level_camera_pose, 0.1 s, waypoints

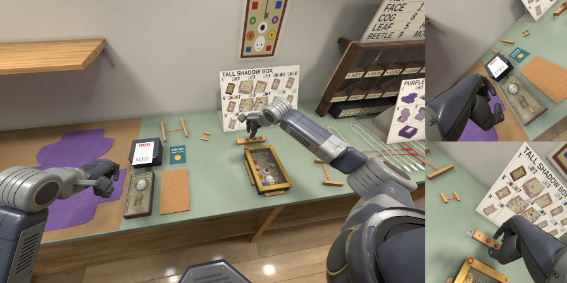R 169 524 533, -1 100 0, -16 0 99, 11, tips 15 28 124, 15 65 125, 7 43 74, -10 41 66, -21 39 60. L -309 475 249, 0 100 0, 2 0 -100, 9, tips 18 -30 107, 18 -64 108, 7 -44 74, -10 -40 66, -22 -39 59. Base. Camera 618, 0 74 68, 100 0 0
R542631383499600500484500599011t500500500i500500500m500500500r500500500l500500500 L423619312500600500502500400009t500500500i500500500m500500500r500500500l500500500 B500500500

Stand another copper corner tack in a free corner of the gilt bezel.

R545638390498600501484499599011t501500500 L423619312500600500501500400009t500501500r500499499
